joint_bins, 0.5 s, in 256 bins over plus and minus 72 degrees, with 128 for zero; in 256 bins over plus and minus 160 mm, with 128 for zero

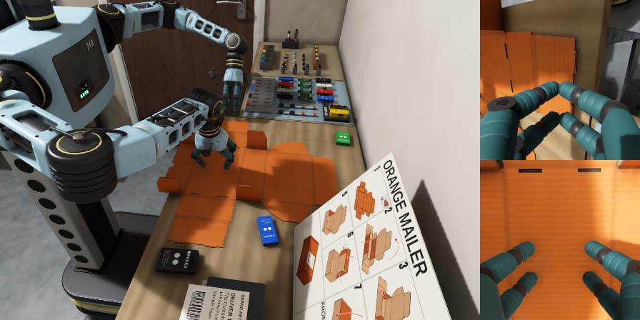R joints 88 33 -97 102 92 -68 69, 449 -30 47, 0 26 -97, 100 0 0, 49, tips 18 -33 131, 19 33 131, -19 33 131, -19 -33 131. L joints 70 73 -82 100 118 -65 -74, 450 248 46, 0 -60 -80, 0 80 -60, 0, tips 18 5 130, 19 -8 130, -19 -7 131, -19 6 130. Torso joints 648. Base. Camera 613 -686 634, -11 74 -66, 99 14 0

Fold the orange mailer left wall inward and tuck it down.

125 126 126 126 125 130 128 113 128 128 128 128 128 128 128 128 128 128 128 128 125 126 127 126 128 131 125 1 128 128 128 128 128 128 128 128 128 128 128 128 128 128 128 128
